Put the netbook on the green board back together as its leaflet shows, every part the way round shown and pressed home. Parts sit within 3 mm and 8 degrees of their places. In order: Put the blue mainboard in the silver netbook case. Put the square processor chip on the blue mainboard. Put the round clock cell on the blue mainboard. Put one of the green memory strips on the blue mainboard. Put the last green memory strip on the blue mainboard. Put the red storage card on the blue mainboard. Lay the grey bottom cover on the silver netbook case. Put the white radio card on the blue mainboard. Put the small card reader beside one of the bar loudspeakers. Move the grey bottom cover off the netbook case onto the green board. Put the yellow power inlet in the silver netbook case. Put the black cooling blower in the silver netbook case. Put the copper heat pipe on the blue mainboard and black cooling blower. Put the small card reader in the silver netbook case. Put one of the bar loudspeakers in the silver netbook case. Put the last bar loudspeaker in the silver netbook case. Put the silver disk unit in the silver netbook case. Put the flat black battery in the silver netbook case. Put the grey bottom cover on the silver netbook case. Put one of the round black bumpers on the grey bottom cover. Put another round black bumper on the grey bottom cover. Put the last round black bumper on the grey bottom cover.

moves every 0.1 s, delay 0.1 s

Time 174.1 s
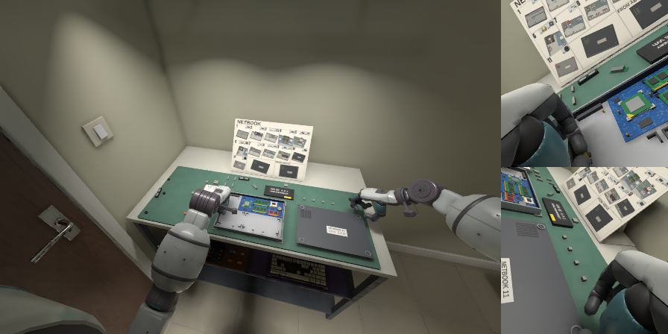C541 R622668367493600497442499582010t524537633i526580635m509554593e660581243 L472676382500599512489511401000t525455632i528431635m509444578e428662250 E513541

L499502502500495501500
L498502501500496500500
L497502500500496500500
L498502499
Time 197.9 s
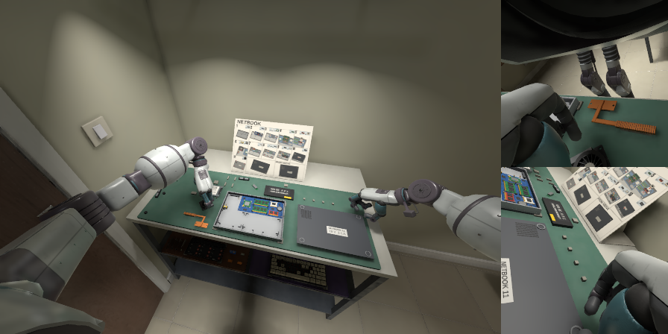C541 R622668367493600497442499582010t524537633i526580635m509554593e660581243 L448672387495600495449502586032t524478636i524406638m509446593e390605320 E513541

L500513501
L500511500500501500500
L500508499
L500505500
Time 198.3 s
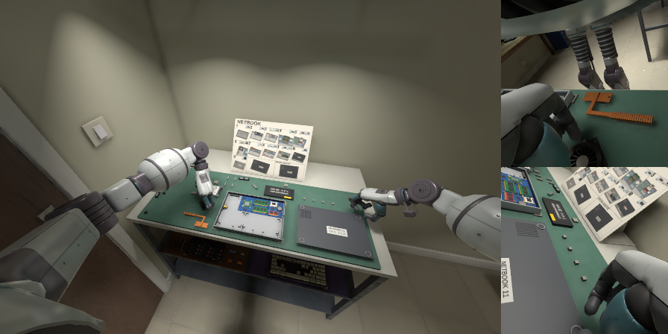C541 R622668367493600497442499582010t524537633i526580635m509554593e660581243 L448677387494600495450502586032t524478636i524406638m509446593e392606321 E513541

L500503500t499500500
R500500500
hold
hold
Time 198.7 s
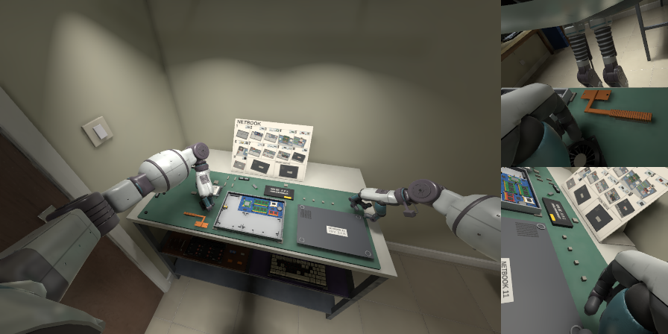C541 R622668367493600497442499582010t524537633i526580635m509554593e660581243 L448678388494600495450501586032t524478636i524406638m509446593e392606321 E513541

Li500500499
Lt500497499i500503499
Lt500496499i500504499m500500497
Lt500496499m500500496
Lm500500496
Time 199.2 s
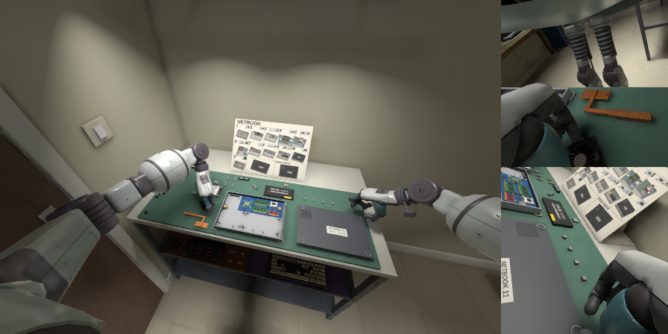C541 R622668367493600497442499582010t524537633i526580635m509554593e660581243 L448678388494600495450501586030t524477636i524407638m509446591e391606321 E513541

Lm500500497
hold
hold
hold
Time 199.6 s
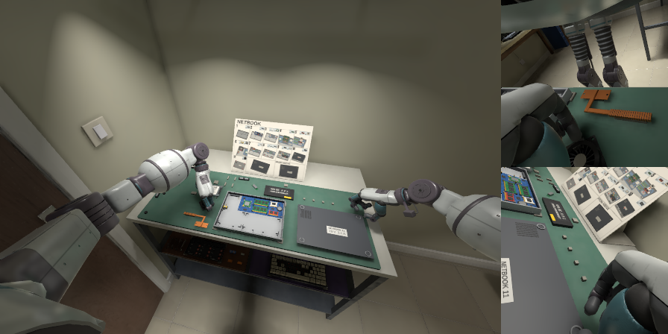C541 R622668367493600497442499582010t524537633i526580635m509554593e660581243 L448678388494600495449501586030t524477636i524407638m509446587e391606321 E513541

L501500500
L501499500
hold
L500499500i500502499m500500499
L500498500
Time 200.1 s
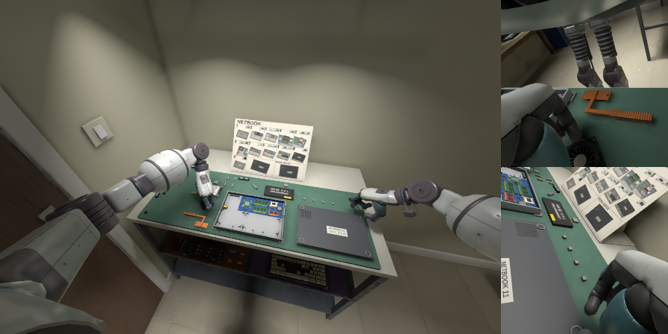C541 R622668367493600497442499582010t524537633i526580635m509554593e660581243 L448678387494600495450501586029t524476636i524408637m509446587e391606321 E513541

L500497500t500497499
L500496500i500502500
L500495500t500497499i500503499m500500499
L500495500m500500498
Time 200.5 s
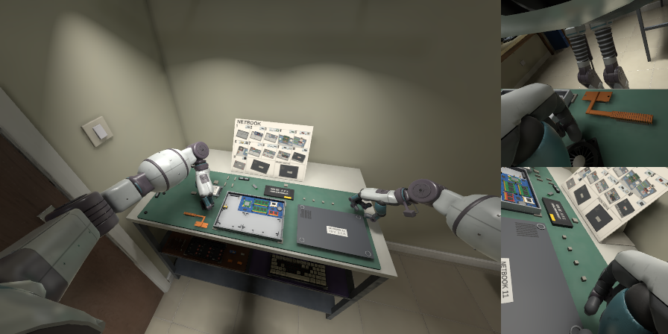C541 R622668367493600497442499582010t524537633i526580635m509554593e660581243 L448676387494600495450502586028t524475635i524408637m509446586e391605321 E513541

L500495500t501496499i501504499
Lt501495499i501505499m500499498
Lm500499498
Lt500494498i500506498m500499497
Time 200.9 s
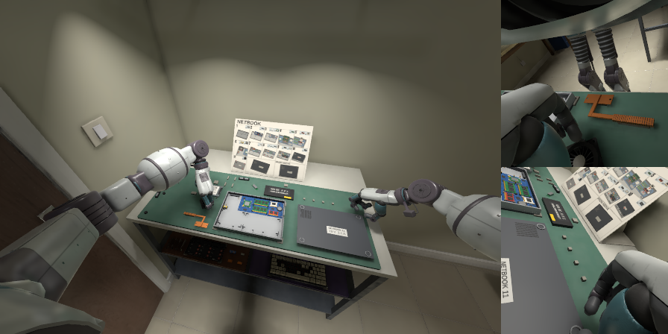C541 R622668367493600497442499582010t524537633i526580635m509554593e660581243 L448675387494600495450502586028t524475635i525408637m509445583e391605321 E513541

Lt500493498
Li501507498m500500498
L500500500500499500500m500500498
L500500500500497500500m500500498
L500500499500493500500
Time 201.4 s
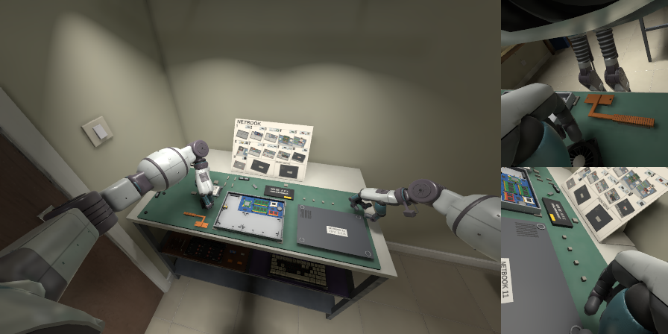C541 R622668367493600497442499582010t524537633i526580635m509554593e660581243 L448675387494600495448502585028t524475635i524408637m509444580e391605321 E513541

L501500499500489500500
L501500499500484500500
L502499499500479500500
L502500499500476500500
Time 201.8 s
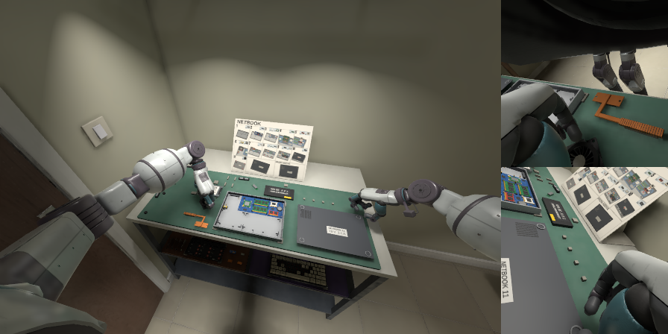C541 R622668367493600497442499582010t524537633i526580635m509554593e660581243 L449675387495600493431501573028t524475635i524408637m509444579e387607317 E513541

L502500499500473500500
L502500499500472500500e477502479
L502500498501471499500
L502500498501471499500
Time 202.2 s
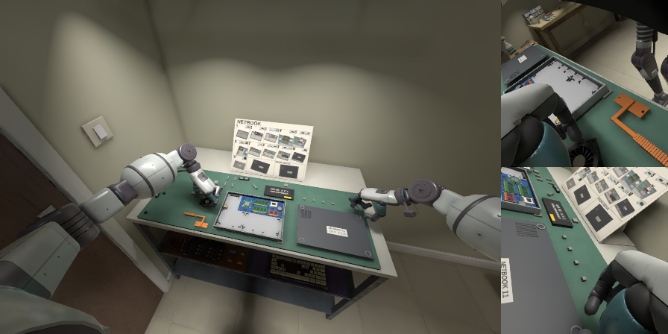C541 R622668367493600497442499582010t524537633i526580635m509554593e660581243 L450675386497600492409500541028t524475635i524408637m509444579e379608309 E513541

L502499498501471499500
L502499499501472499500
L503500499501472499500
L503500498500471499500
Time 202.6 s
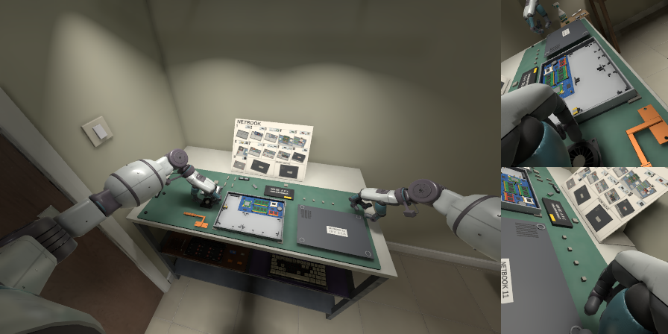C541 R622667367493600497442498582010t524537633i526580635m509554593e660581243 L451675386500600491400500503028t524475635i524408637m509444579e370608300 E513541

L502500498500471499500
L502500498501471499500
L503500498501472500500e480492480
L503500498501472500500
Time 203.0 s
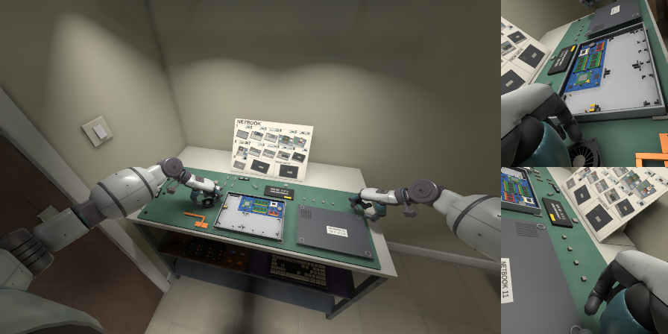C541 R622667367493600497442498582010t524537633i526580635m509554593e660581243 L452674385503600491407500463028t524475635i524408637m509444579e363607292 E513541

L503500498501471500500
L503500498501471499500
L503499498501471499500
L503500498501472500500
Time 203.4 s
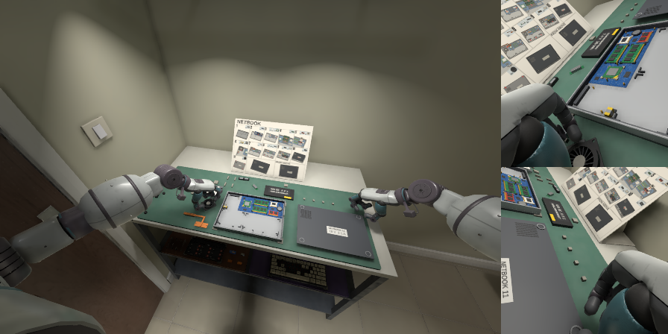C541 R622667367493600497442498582010t524537633i526580635m509554593e660581243 L453674385506600493429500429028t524475635i524408637m509444579e358605285 E513541

L503500498501472500500
L504500498501472500500
L504500498501473500500
L503500498501475500500
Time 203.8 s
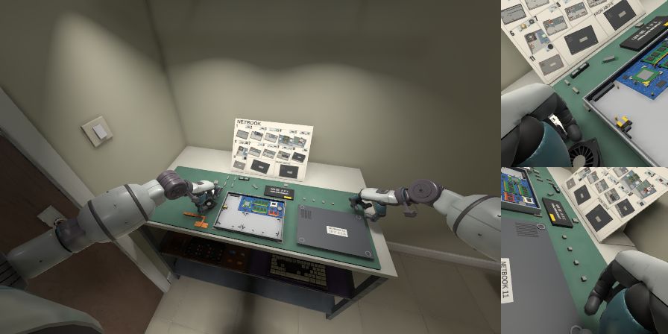C541 R622667367493600497442499582010t524537633i526580635m509554593e660581243 L455674384509600496461500408028t524475635i524408637m509444579e359612280 E513541

L502499499501479501500
L501499499501484501500
L501500499501489501500
L501501499500493501500
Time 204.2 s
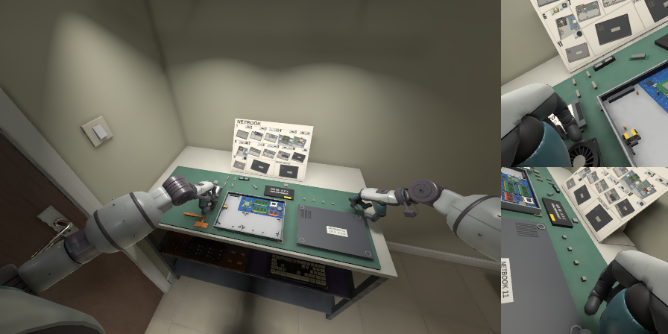C541 R622667367493600497442499582010t524537633i526580635m509554593e660581243 L455674384510600499484501401028t524475635i524408637m509444579e363619276 E513541

hold
hold
hold
L500497500
L500493500
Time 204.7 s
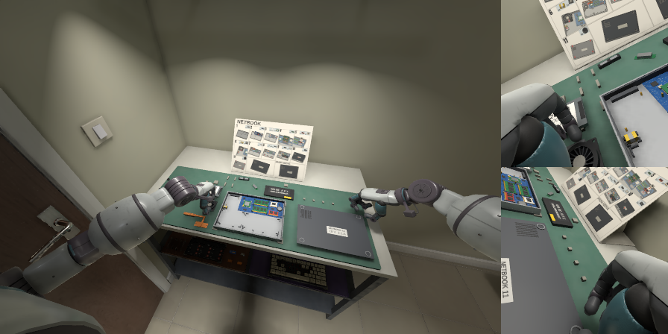C541 R622667367493600497442499582010t524537633i526580635m509554593e660581243 L455674383509600499487500401028t524475635i524408637m509444579e364620276 E513541

L502487501
L507483502
L517484504
L528489505
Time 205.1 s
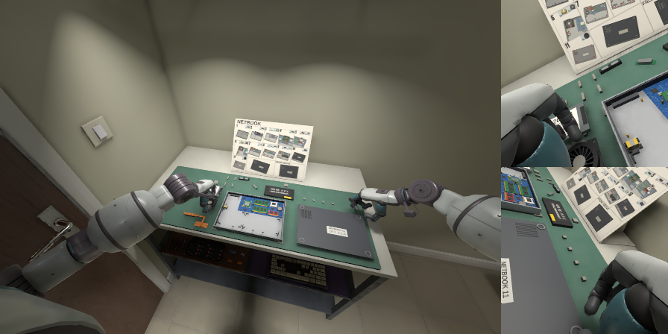C541 R622667367493600497442499582010t524537633i526580635m509554593e660581243 L457669384509600499487500401028t524475635i524408637m509444579e366620279 E513541

L537494507500500501500
L539497509
L539500509499500501500
L535503507
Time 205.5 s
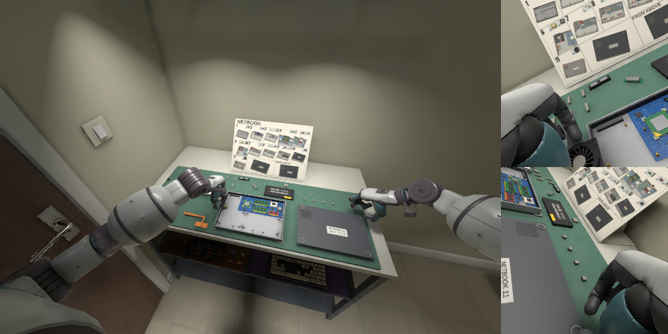C541 R622667367493600497442499582010t524537633i526580635m509554593e660581243 L471666387508600499487500401028t524475635i524408637m509444579e378627287 E513541

L527507505
L517510503
L508510502
L503508501
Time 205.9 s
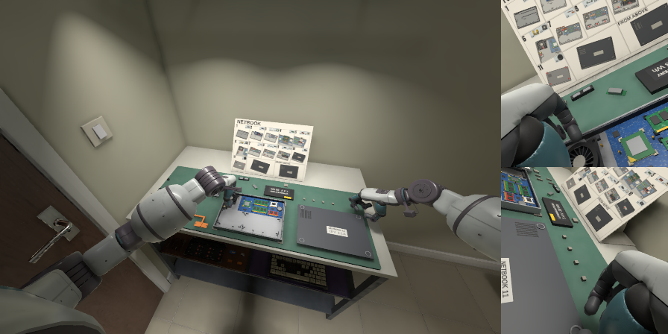C541 R622668366493600497442499582010t524537633i526580635m509554593e660581243 L481669389508600498487499401028t524475635i524408637m509444579e386631290 E513541

L500506500
hold
L500500500
hold
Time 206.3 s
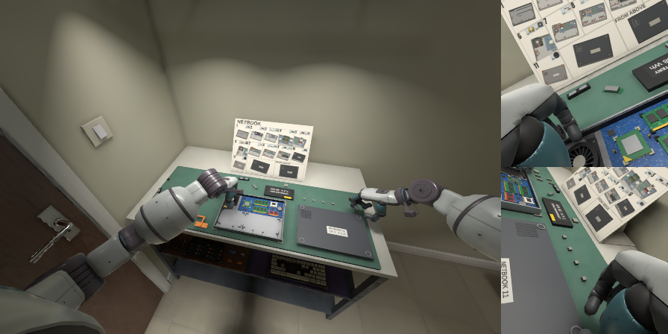C541 R622667367493600497442499582010t524537633i526580635m509554593e660581243 L482671389508600498487499401028t524475635i524408637m509444579e386632289 E513541

hold
L500501500500501501500
L500503500
L500504500500500502500
L500504500
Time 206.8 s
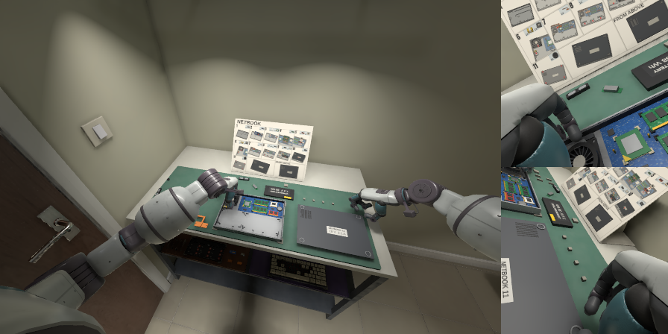C541 R622667367493600497442499582010t524537633i526580635m509554593e660581243 L482672389507600498486499401028t524475635i524408637m509444579e387632289 E513541

L500504500500500501500
L500505500
L500505500
L500504500
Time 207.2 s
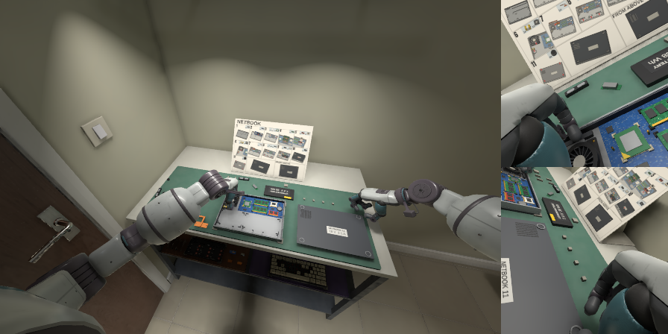C541 R622667367493600497442499582010t524537633i526580635m509554593e660581243 L482674389505600498486499401028t524475635i524408637m509444579e387632289 E513541

L500503500
L500502500
hold
L500502500
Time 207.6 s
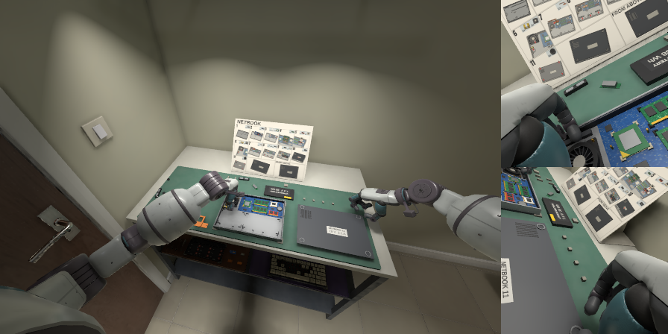C541 R622667367493600497442499582010t524537633i526580635m509554593e660581243 L482675389506600498486499401028t524475635i524408637m509444579e387632289 E513541

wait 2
L500501500t500496499i500504499
L500500500t500501500i501500500
Lt500501501i500499501
hold
L500499500
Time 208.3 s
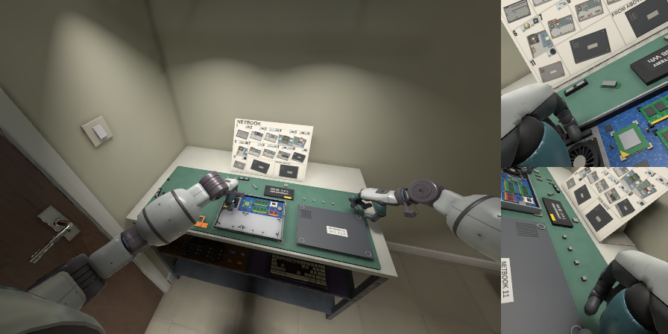C541 R622667367493600497442499582010t524537633i526580635m509554593e660581243 L481675389505600498486499401029t524476636i525408637m509444579e387632289 E513541

L500498500t500500501
L500496500i500500501
L500492500t500501500i500499500m500501505
L500487500m500500507
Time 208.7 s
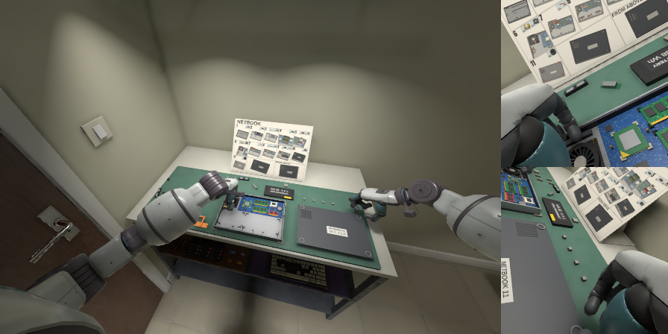C541 R622667367493600497442499582010t524537633i526580635m509554593e660581243 L481673389505600498486499401030t524476637i524408638m509445579e387632289 E513541

L500484500t500502500i500498500m500500507
L500489500m500500507
Lm500501506
L500500500m500500505
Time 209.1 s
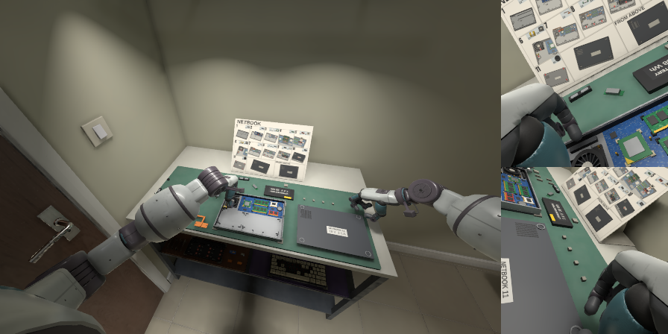C541 R622667367493600497442499582010t524537633i526580635m509554593e660581243 L481669389505600498486499401032t524478636i524406638m509445589e387631291 E513541

hold
hold
Li499500500e503503498
Le512513492
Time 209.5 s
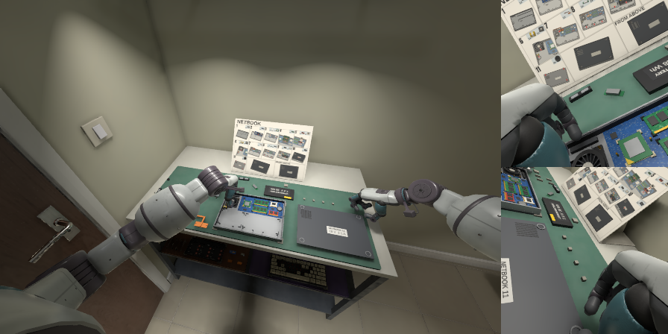C541 R622667367493600497442499582010t524537633i526580635m509554593e660581243 L481668389505600498486499401032t524478637i524406638m509445593e387631290 E513541

Le521522485
Le526526482
Le529525482
Le531525483
